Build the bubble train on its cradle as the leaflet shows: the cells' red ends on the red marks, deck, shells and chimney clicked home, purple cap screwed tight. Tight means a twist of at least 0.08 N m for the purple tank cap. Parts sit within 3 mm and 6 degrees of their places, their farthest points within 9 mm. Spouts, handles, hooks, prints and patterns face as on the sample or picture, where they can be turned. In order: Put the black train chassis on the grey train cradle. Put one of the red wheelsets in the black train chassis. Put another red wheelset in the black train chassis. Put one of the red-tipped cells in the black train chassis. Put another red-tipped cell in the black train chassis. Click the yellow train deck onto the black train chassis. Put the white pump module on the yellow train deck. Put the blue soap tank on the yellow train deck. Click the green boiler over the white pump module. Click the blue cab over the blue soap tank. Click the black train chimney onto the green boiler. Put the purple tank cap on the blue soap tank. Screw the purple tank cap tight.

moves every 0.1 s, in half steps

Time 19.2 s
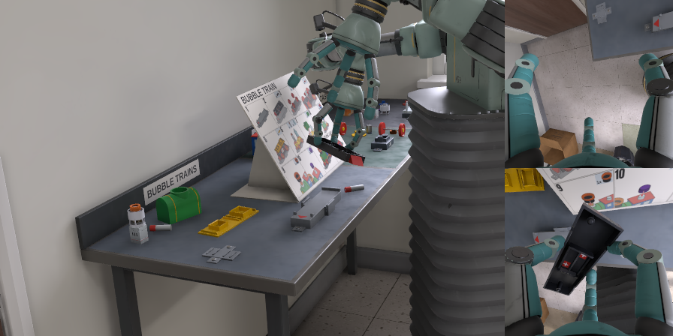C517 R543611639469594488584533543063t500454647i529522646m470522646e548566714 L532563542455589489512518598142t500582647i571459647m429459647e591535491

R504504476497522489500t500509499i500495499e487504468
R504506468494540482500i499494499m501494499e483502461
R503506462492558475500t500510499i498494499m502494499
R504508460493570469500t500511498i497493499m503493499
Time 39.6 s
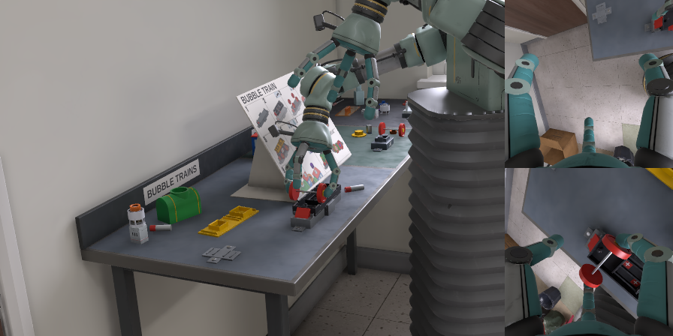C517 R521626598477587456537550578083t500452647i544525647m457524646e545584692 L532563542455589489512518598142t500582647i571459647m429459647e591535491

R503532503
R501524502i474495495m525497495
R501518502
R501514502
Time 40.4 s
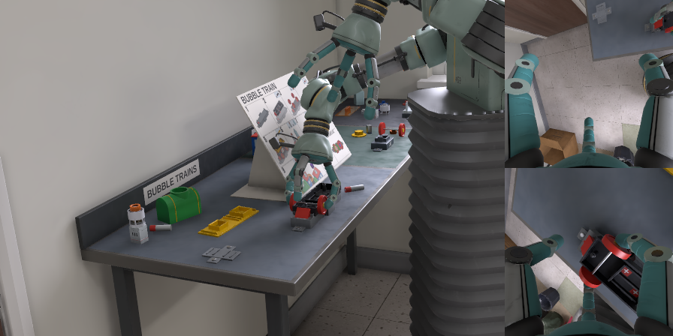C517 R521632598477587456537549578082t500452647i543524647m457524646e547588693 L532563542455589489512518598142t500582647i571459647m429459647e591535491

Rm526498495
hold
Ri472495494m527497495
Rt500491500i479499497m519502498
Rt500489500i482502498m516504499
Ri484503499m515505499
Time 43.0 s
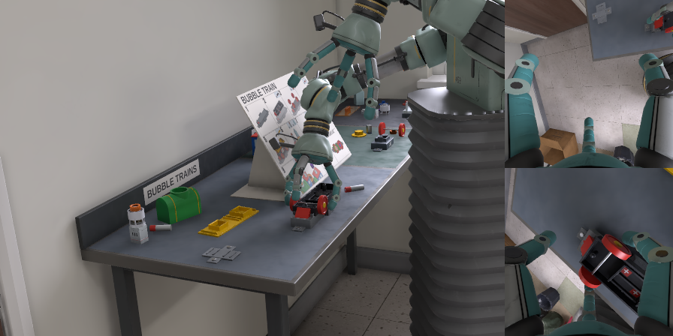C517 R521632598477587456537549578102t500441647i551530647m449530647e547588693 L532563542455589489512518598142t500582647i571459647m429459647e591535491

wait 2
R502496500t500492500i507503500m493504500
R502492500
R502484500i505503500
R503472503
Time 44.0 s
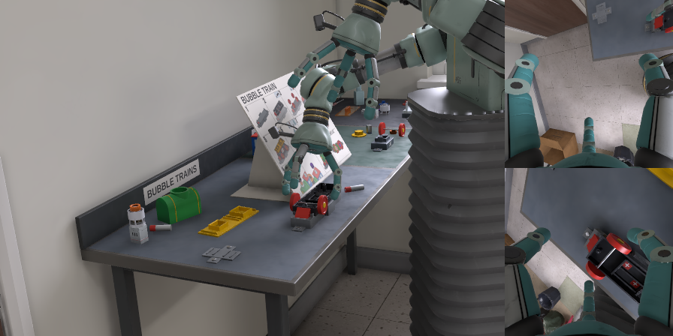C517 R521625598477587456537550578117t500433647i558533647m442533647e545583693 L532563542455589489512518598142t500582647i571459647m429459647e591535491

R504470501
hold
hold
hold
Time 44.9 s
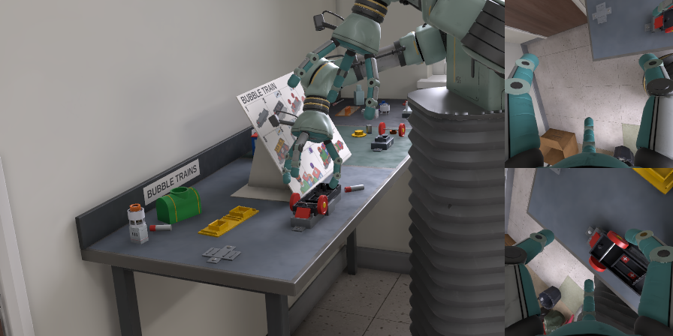C517 R522619599477587457538549578110t500438647i555532647m445532647e544580694 L532563542455589489512518598142t500582647i571459647m429459647e591535491

R531466600516512510500
R540466623525516514500t500501500i494497500m506496500
R548468641531524518500t500513500i481489499m520489499
R551472651531528516500t500502500i495497500m505497500
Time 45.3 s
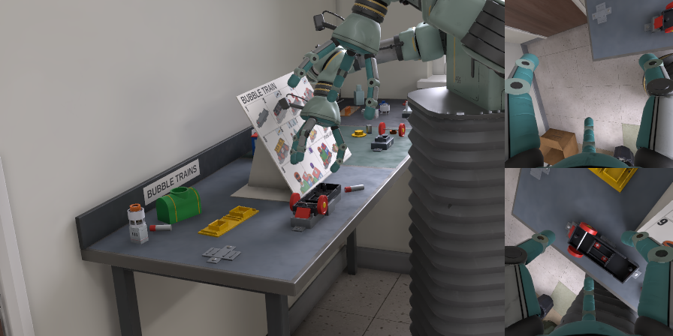C517 R526614615469589466540544580101t500440647i550529647m450529647e545571705 L532563542455589489512518598142t500582647i571459647m429459647e591535491

R554474656528532505500t500497500i505503500m494503500
R554478657520534493500
R556480658515534481500m493504500
R558482658511534474500
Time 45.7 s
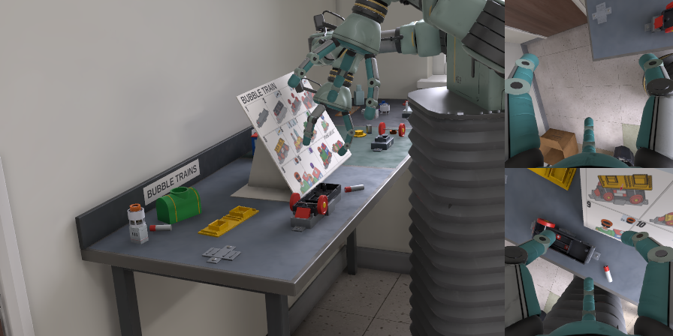C517 R535610642464592486554533577103t500440647i551530647m449529647e550563720 L532563542455589489512518598142t500582647i571459647m429459647e591535491

R560482659510534469500
R562484657508534467500
R563486656508534467500i501500500
R565486654506534467500
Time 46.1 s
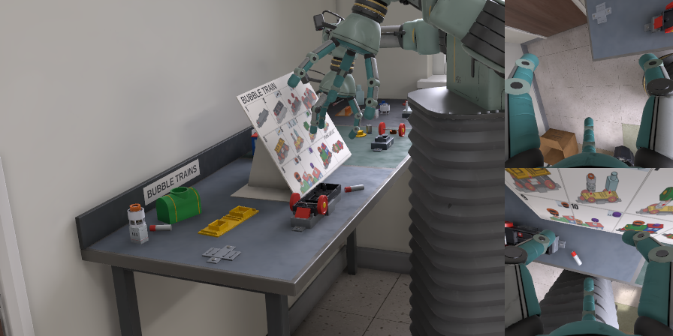C517 R544608667478597496572520566104t500440647i552530647m448530647e564559739 L532563542455589489512518598142t500582647i571459647m429459647e591535491

R567488653503534470500
R569488653502534474500
R574490652501534478500
R574492650502534482500
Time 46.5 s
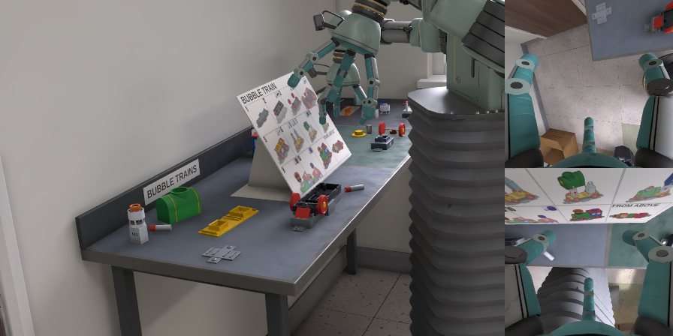C517 R555607692492600500585507552104t500440647i552530647m448530647e586557756 L532563542455589489512518598142t500582647i571459647m429459647e591535491

R577492649501534488500
R579494647502534492500
R583496646505534497500
R585498647508534502500
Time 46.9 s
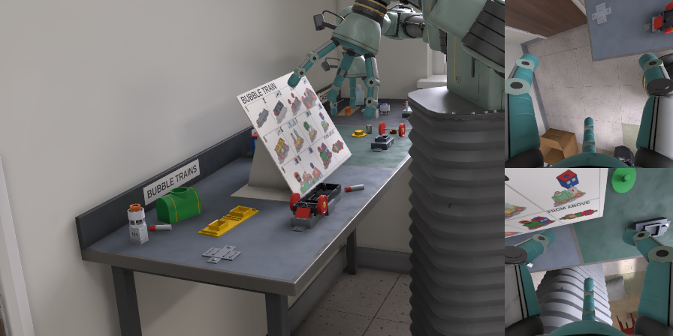C517 R567606715498600501594502535104t500440647i552530647m448530647e615554766 L532563542455589489512518598142t500582647i571459647m429459647e591535491

R588498645511534507500
R588498643515534508500
R591500640520532509500e670482478
R592504638527532507500
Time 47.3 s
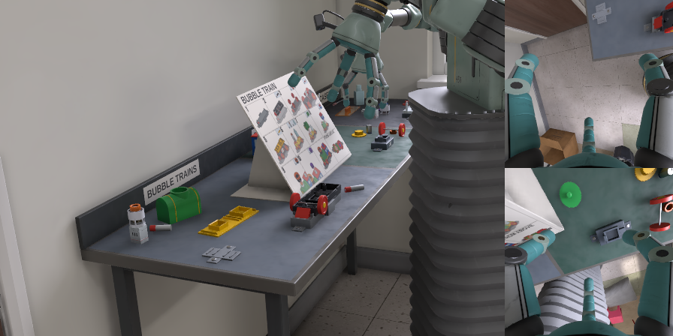C517 R579607736495600507598503520104t500439647i552530647m448530647e645551766 L533563542455589489512518598142t500582647i571459647m429459647e591535491

R592508636538530497500
R593510634546530482500
R590514629549526469500
R585518622545522460500
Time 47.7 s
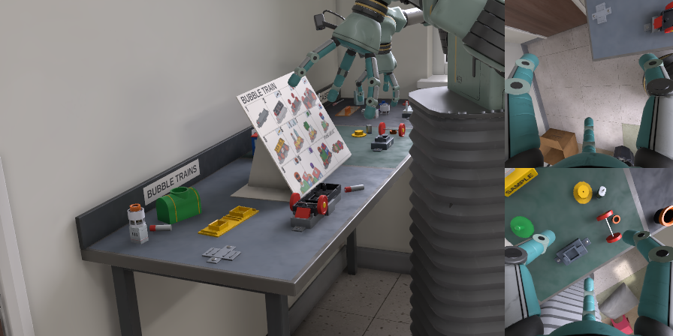C517 R593608758501597526600498503104t500439647i552530647m448530647e660545762 L533563542455589489512518598142t500582647i571459647m429459647e590535491

R575524607534516461500e484462500
R564528590523512466500e483478502
R550530566512508478500e489496501
R535530544505504487500
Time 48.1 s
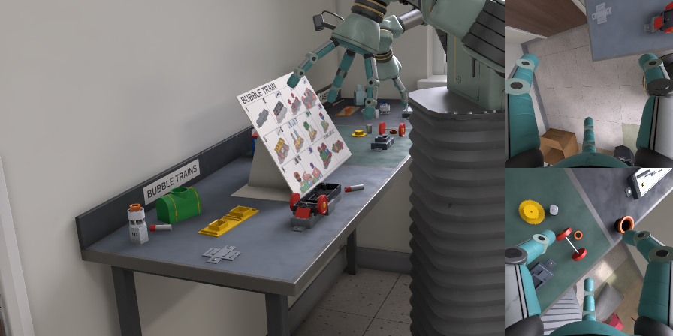C517 R606613776524588542597478492104t500439647i552530647m448530647e658540762 L532563542455589489512518598142t500582647i571459647m429459647e590535491

R519522521
hold
hold
hold
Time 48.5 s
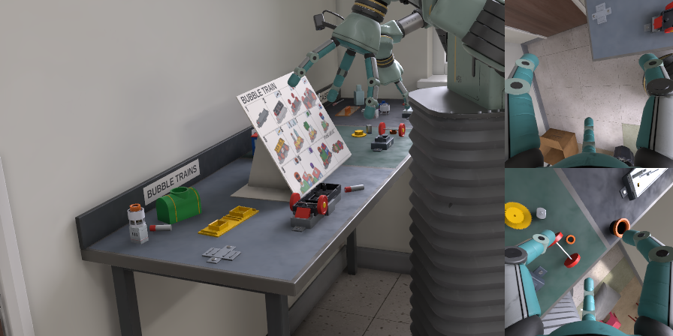C517 R608616779526587542596475491104t500439647i552530647m448530647e658540762 L532563542455589489512519598142t500582647i571459647m429459647e590535491

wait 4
R501496496
hold
hold
R503498497
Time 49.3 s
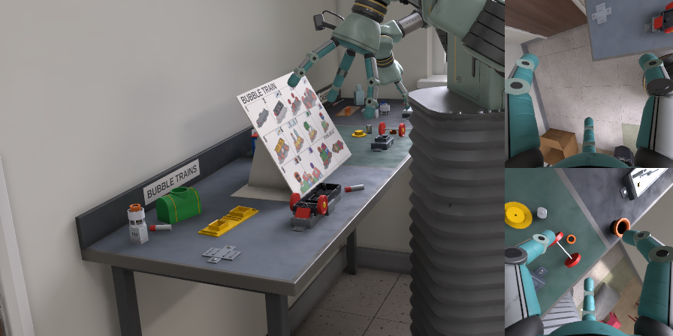C517 R608616779526587542596475491104t500439647i552530647m448530647e658540762 L532563542455589489512518598142t500582647i571459647m429459647e590535491

hold
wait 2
R502510499
R502526499
R500550500502498500500
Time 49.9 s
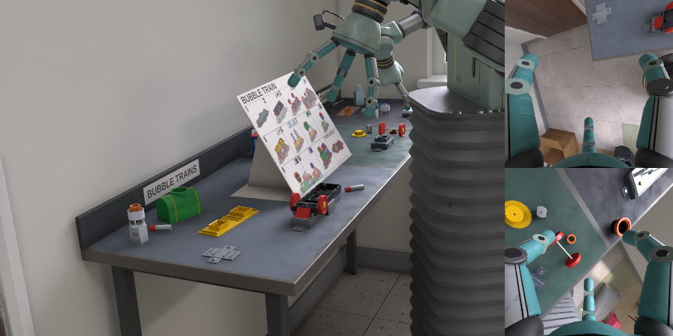C517 R608617779526587542596475491104t500439647i552530647m448530647e658541762 L532563542455589489512518598142t500582647i571459647m429459647e590535491

R500570500
R500578500
R502578499500498500500
R502564499e479528509
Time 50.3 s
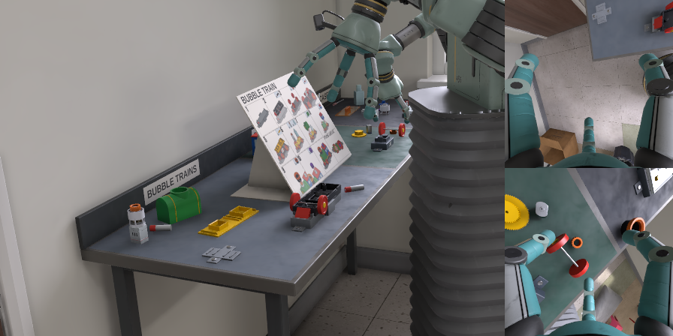C517 R608627779526586543596475492104t500439647i552530647m448530647e654544764 L532563542455589489512518598142t500582647i571459647m429459647e590535491

R502548499
R502528499
R502514499
hold
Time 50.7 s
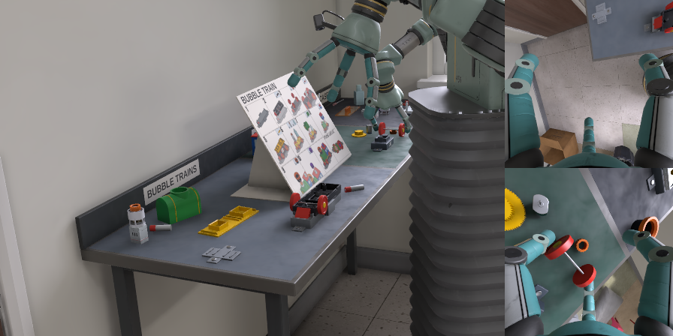C517 R608635779526586543596475492104t500439647i552530647m448530647e652547765 L532563542455589489512518598142t500582647i571459647m429459647e590535491

hold
hold
Rt500504500i497498500m503498500
Rt500512500i490495500m510494500
Ri490495500
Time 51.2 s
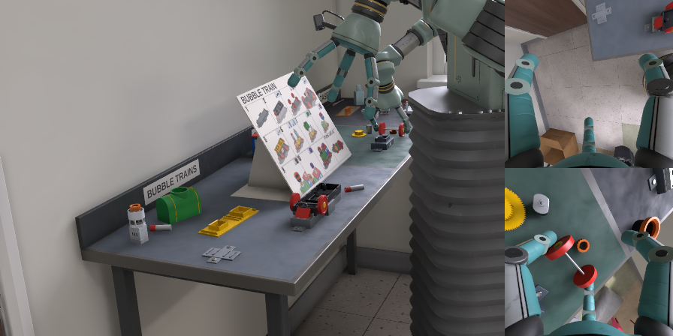C517 R608636779526586543597475492096t500444647i549528647m451528647e651547765 L532563542455589489512518598142t500582647i571459647m429459647e590535491

R502498499t500503500i496498500m505498500
Rt500506499i490494499m511494499
R502496499t500513498i483490497m518488497
R500484498t500515498i483490497m518487497
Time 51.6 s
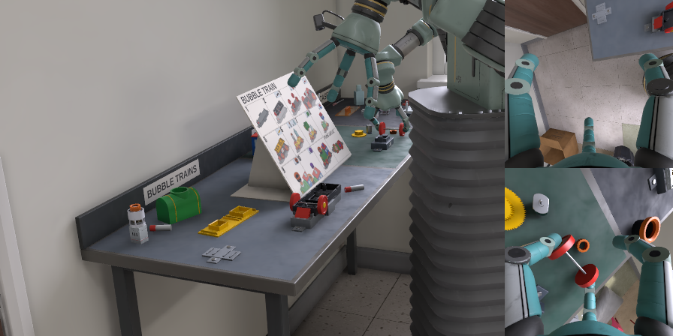C517 R608636779526586543597475492079t500449647i536521646m459527647e652547765 L532563542455589489512518598142t500582647i571459647m429459647e590535491

R500468498t500521496i484491496m520483495
R498444493500498502500t500516498i496497499m512484497
R490422483497494505500t500512499i504502501m506484498
R473410458492484515500t500509500i509505503m503485499
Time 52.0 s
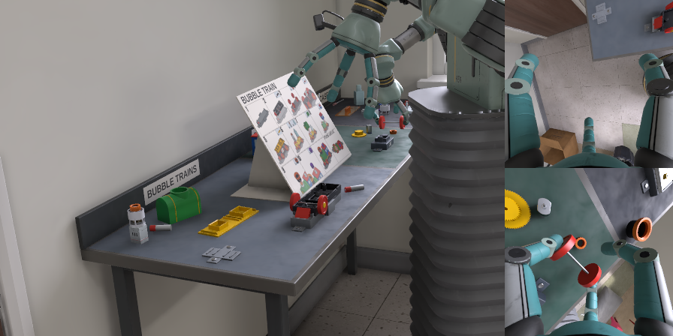C517 R608631778525587543597475493067t500451646i524514643m462529646e654545764 L532563542455589489512519598142t500582647i571459647m429459647e590535491

R455408431484472523500t500507499i509506502m502488499e547488485
R440420409474456529500t500506500i508504502m503491500e547504485
R431434396466442529500i506503501m504493500e544514488
R426450391462430521500t500505500i504502501m504493500e516516496
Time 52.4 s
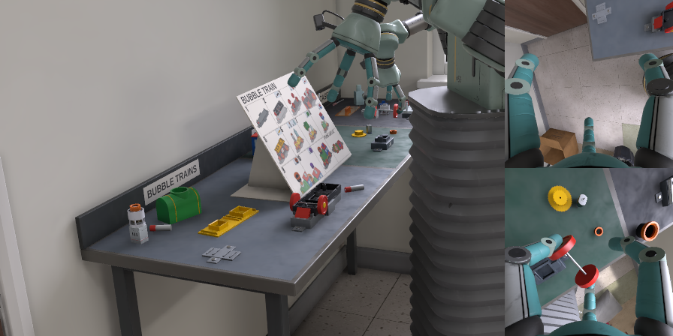C517 R598617766505593535598489515079t500450647i536520646m457527647e661544762 L532563542455589489512518598142t500582647i571459647m429459647e590535491

R424462389463422509500i503502500m504494500e479518509
R423472384468416496500t500504500e437518523
R422478382472410487500i502501500
R423482378478408482500t500506499i499500499m506492499
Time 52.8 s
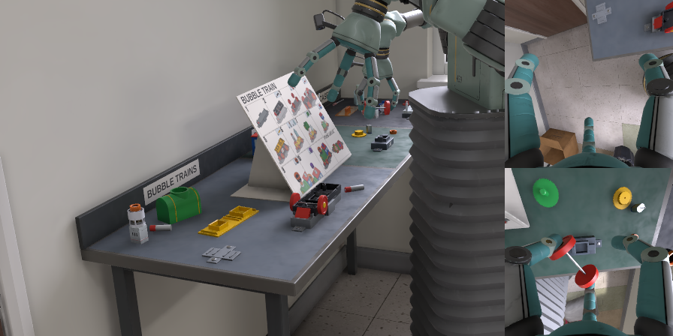C517 R585612747492598516582497557081t500450647i539522647m456527647e655546764 L532563542455589489512518598142t500582647i571459647m429459647e590535491

R424486374482406481500t500509499i495497499m510490499
R427488371487406485500t500511499i492496499m513488498
R427492369489406487500t500510499i495497499m511489498
R430494367492404490500t500508499i500500501m508490499
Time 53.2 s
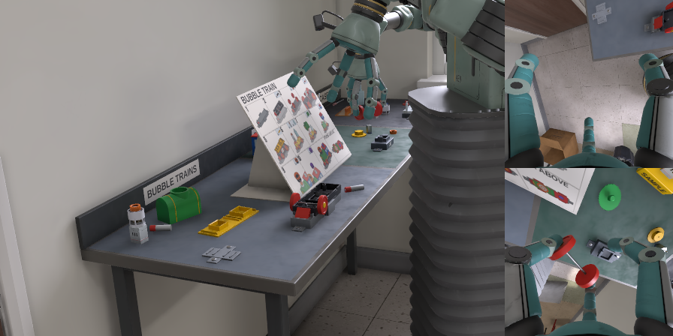C517 R575610730496600506549497587076t500450647i533519646m458527647e631550768 L532563542455589489512519598142t500582647i571459647m429459647e590535491

R432496366493404494500t500506500i504502501m505491500
R435496364497404497500i505503501m504492500
R437498363500404502500t500505500m503493500
R437500361501404504500i503502500
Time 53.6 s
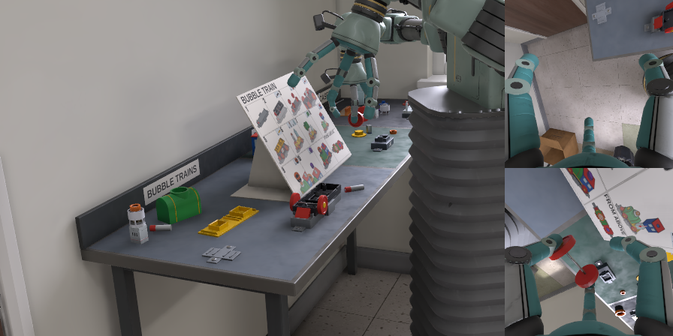C517 R562610706498600501492498600080t500450647i537521646m457527647e603559763 L532563542455589489512519598142t500582647i571459647m429459647e591535491

R442500360502404509500t500504499m504494499
R444502359503404513500t500505499m505493499
R448502359504406517500t500507499i498498500m508491499
R450504360505406522500t500509500i496498500m509490499
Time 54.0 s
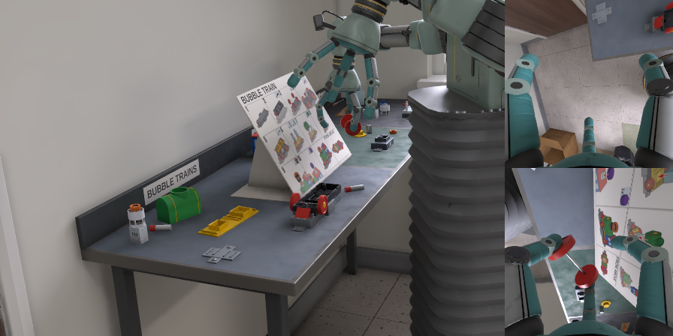C517 R553611684492600501443495582081t500450646i538522646m457527647e577562750 L532563542455589489512519598142t500582647i571459647m429459647e591535491

R453506363504408524500t500508500m508490499
R455506363503408528500t500507499i499500499m506491499
R459508366499410531500t500506500i502501500m505492500
R461508365488414532500t500505499i503502500m504493499
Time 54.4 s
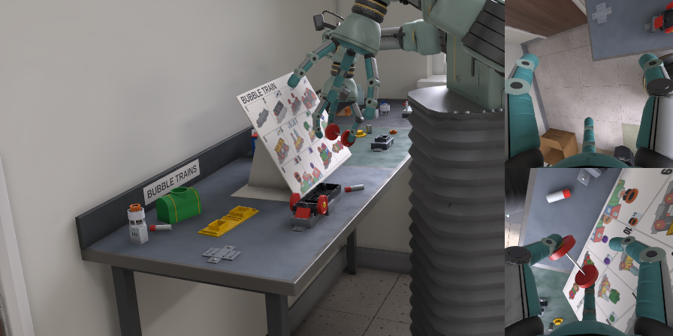C517 R544612662479598495412483545079t500450647i535521646m457527647e560563735 L532563542455589489512518598142t500582647i571459647m429459647e591535491

R461510365476420529500t500505500i503502501m504494500
R462510363466430522500t500504500
R463512365459442515500t500505500i501500500
R467512374463458507500t500508499i497498499m508491499
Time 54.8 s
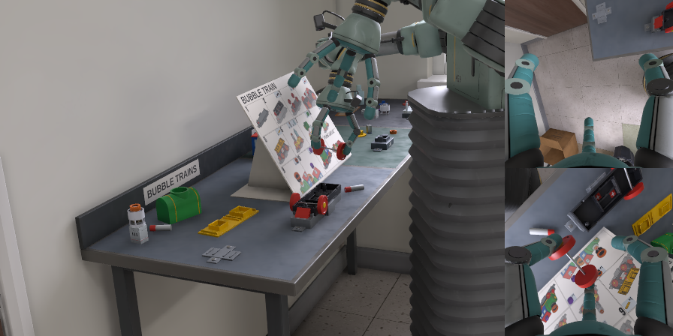C517 R538614640473592472404475510081t500450647i538522647m456527647e555569726 L532563542455589489512518598142t500582647i571459647m429459647e591535491

R472510390471472501500t500510499i494496499m511489499
R478506412480484499500m512489498
R487504437t500508499i498499500m509490499
R493502463t500507499i502501500m506491499
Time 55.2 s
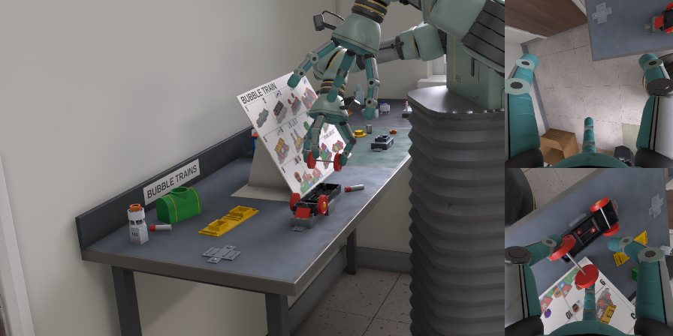C517 R534616624477587457403475501076t500450647i533519646m457527647e552576719 L532563542455589489512518598142t500582647i571459647m429459647e591535491

Rt500506499i504502500m504492499
Rt500505500i504503501m504493500
R502498500i504502501m504494500
Rt500504500i503502500
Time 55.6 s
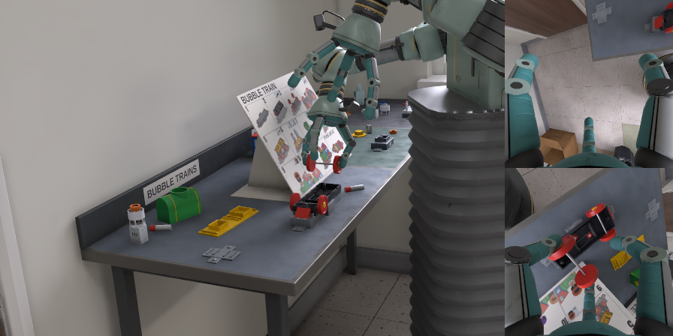C517 R533616622477587456403475501081t500450647i538522647m456527647e551576717 L532563542455589489512518598142t500582647i571459647m429459647e591535491

hold
Rt500506500i499500500m506493500
Rt500508499i495497499m510490498
Rt500510499i493496499m512488498
R503498505i495497499m511489498
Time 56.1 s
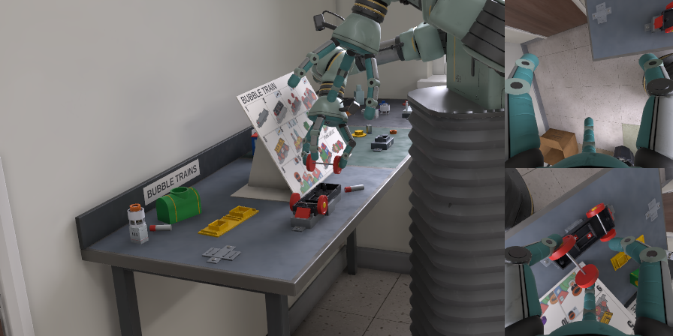C517 R533616622477587456403475501077t500450647i534520646m457527646e551576717 L532563542455589489512518598142t500582647i571459647m429459647e591535491

Rt500508499i500499500m507490499
Rt500506500i503502501m505491500
Ri504502501m504492500
Rt500505500i504503501m504493500
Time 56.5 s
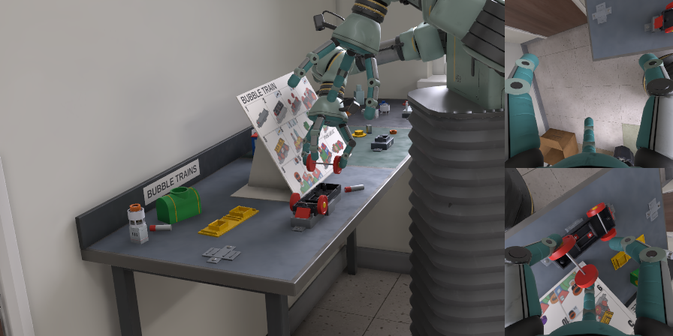C517 R533616622477587456403475501079t500450647i535520646m456527647e551576717 L532563542455589489512518598142t500582647i571459647m429459647e591535491

Ri503502500m504494499
Rt500504500i503502500
R501502502t500506499i500500499m506493499
R501514502t500508499i496497499m510490499
R503530503t500511499i492495499m513488499
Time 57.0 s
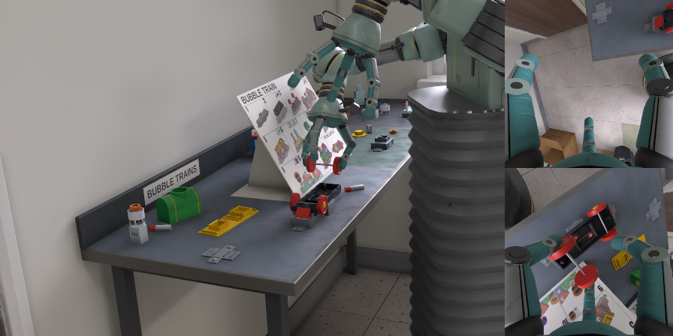C517 R533617622477587456403475501079t500450647i536521646m457527646e552577717 L532563542455589489512518598142t500582647i571459647m429459647e591535491

R503546503498498500500t500510499i495497500m511489499
R503554503t500508499i499500500m508490499
R503556503t500507499i503502500m505491499
R504548501500500500500t500506500i505503501m504492500e513540499
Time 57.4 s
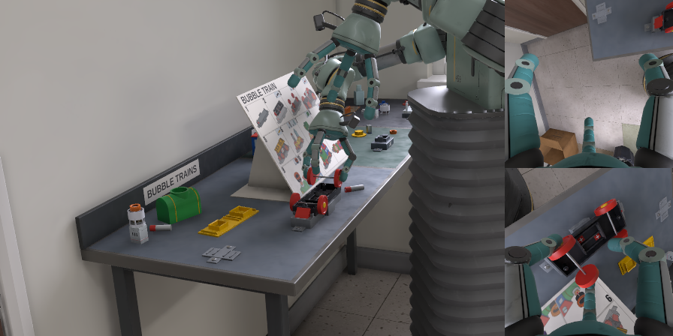C517 R533626622478587455403475500077t500450647i534520646m457527647e554582718 L532563542455589489512518598142t500582647i571459647m429459647e591535491

R504538501t500505500m504493500
R502530500i504502501m504494500
R502522500t500504500
R502516500t500505500i501500500m505493500
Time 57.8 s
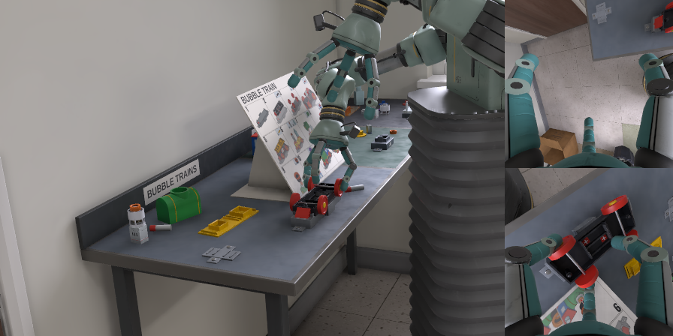C517 R534631622478587455403475500081t500450647i538522647m456527647e555586718 L532563542455589489512518598142t500582647i571459647m429459647e591535491

Rt500508499i497498499m508491499
Rt500510499i493496499m511489499
Rt500511499m512488498
Rt500509499i498499500m509490499
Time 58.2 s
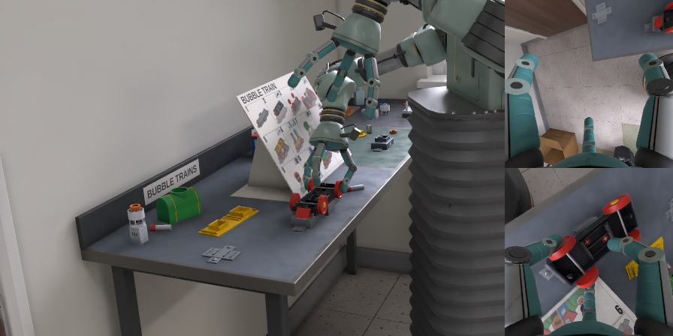C517 R534632622478587455403475500076t500450647i533519646m457527647e555587718 L532563542455589489512518598142t500582647i571459647m429459647e591535491

Rt500507499i502501500m507491499
Rt500506499i504503500m505492499
Rt500503500i501501500m503496500
Rt500500501i498499500m501500500
Rt500499500i499499500m499501500
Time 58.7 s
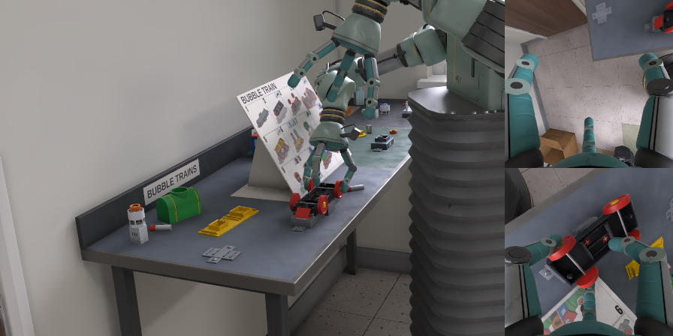C517 R534632622478587455403475500079t500449647i535520646m456528647e555587718 L532563542455589489512518598142t500582647i571459647m429459647e591535491

Rt500498500i501500500m498501500
Rt500496500i503502500m497501500
Rt500492500i511506500m493503500
Rt500491500i516509501m491503500
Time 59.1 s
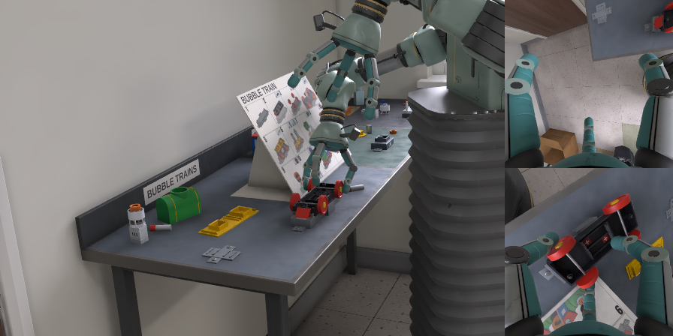C517 R534632622478587455403475500091t500443647i540523646m451530647e555587718 L532563542455589489512518598142t500582647i571459647m429459647e591535491

Rt500496500m495501500
Ri508505500m499499500
hold
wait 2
R501496502t500493500i507504500m494503500
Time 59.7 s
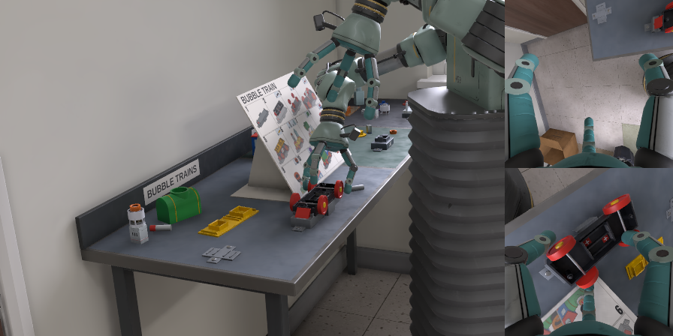C517 R534632622478587455403475500103t500441647i551529647m448530647e555587718 L532563542455589489512518598142t500582647i571459647m429459647e591535491

R501492502
R501484502
R502474500
R502458500
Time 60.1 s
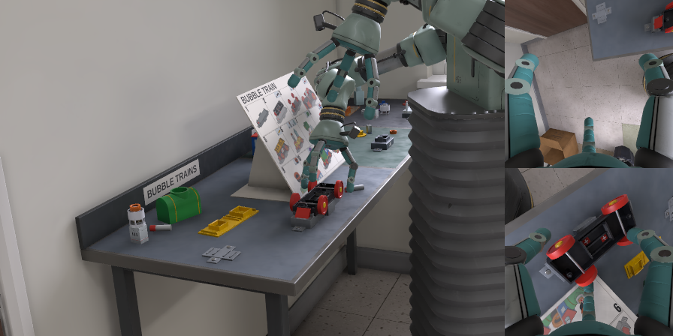C517 R534630622478587455403475500116t500434647i557533647m443533647e555586718 L532563542455589489512518598142t500582647i571459647m429459647e591535491

R502446500
R504446501
R504454501
R504470501
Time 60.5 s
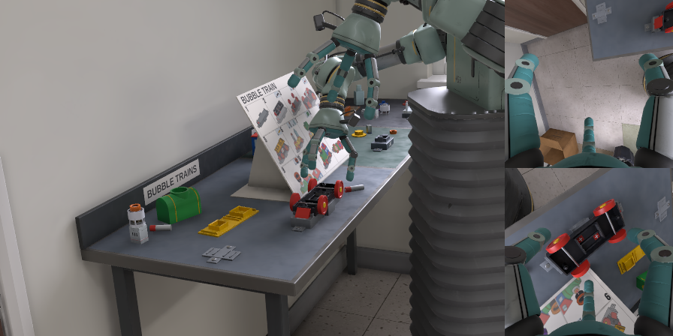C517 R534624622478587455403475501116t500434647i558533647m443533647e553581718 L532563542455589489512518598142t500582647i571459647m429459647e591535491

hold
R501492502
hold
hold
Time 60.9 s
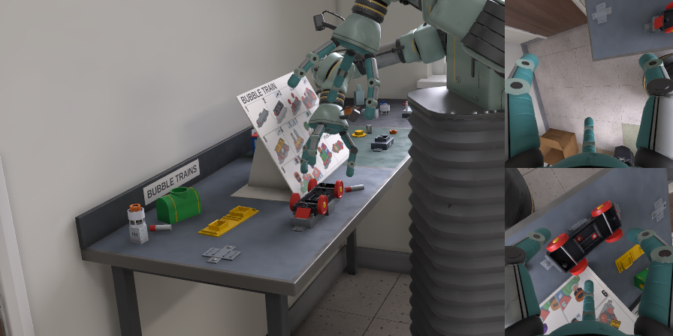C517 R534621622478587455403475500116t500434647i558533647m443533647e553580718 L532563542455589489512518598142t500582647i571459647m429459647e591535491

hold
R503486503499502498500t500505500i496498500m503498500
R507476506497506495500t500513500i490494500m509495500
R516464512496520484500i490494500m509495500
R527462523493534471500i490494500m509494500
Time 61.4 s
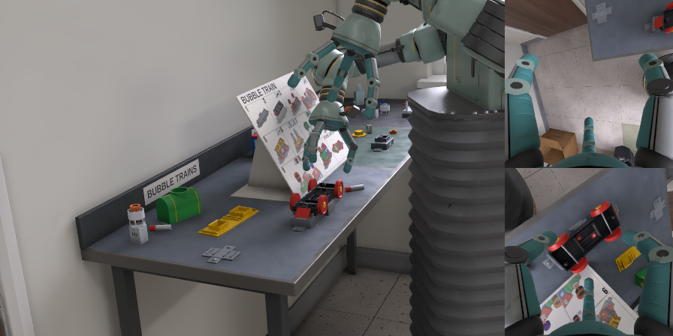C517 R534618623479587455402478504098t500444647i550529647m449529647e553579718 L532563542455589489512518598142t500582647i571459647m429459647e591535491

R536468531492550457500i490494500m510494500
R544478540490562448500t500503500i496498500m509495500
R549490543492570442500t500505500i496498500m504498500
R551500545492572440500t500507500i496498500m503498500e529536526
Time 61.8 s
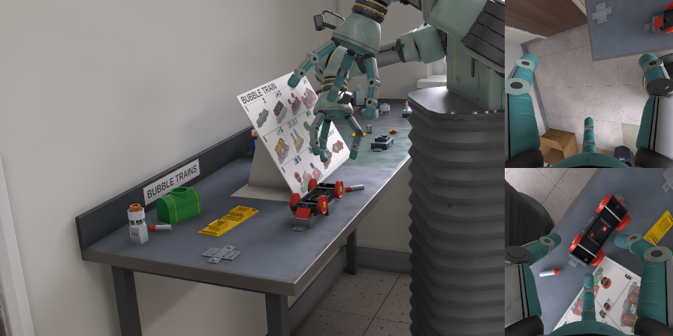C517 R540615628487589456406504534082t500449647i542525647m459524647e555579722 L532563542455589489512518598142t500582647i571459647m429459647e591535491

R551508545496574439500t500501499i493496499m507496499
R549514545498574440500t500515497i476486494m524486494
R549518543501574438500t500505499i495497499m505497499
R547524543502574441500t500501500i506503501m494504501
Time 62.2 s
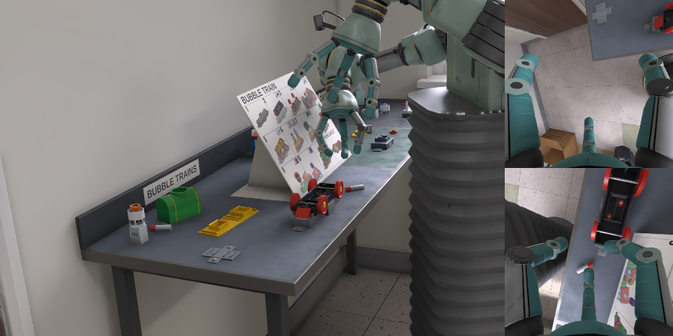C517 R548617635499590457433532567051t500460645i527515644m474515644e560585726 L532563542455589489512518598142t500582647i571459647m429459647e591535491

R546530538505568446500
R540534537508560452500t500497501
R532534529506542467500
R524532520503526478500
